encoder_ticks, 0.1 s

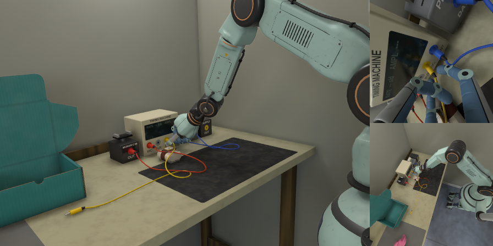R joints 11 48 94 145 22 33, 703 -85 48, 77 6 -63, -64 11 -76, 30, tips 0 28 103, 16 11 146, -19 10 147. Torso joints 290. Base. Camera -155 630 391, 71 -66 -24, -69 -73 -5
2169,2594,3116,3702,2301,2428,30,0,28,103,16,11,146,-19,10,147,290,0,0,2048

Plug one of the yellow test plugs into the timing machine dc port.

2169,2589,3121,3698,2302,2430,31,0,28,103,18,10,146,-19,10,147,290,0,0,2048
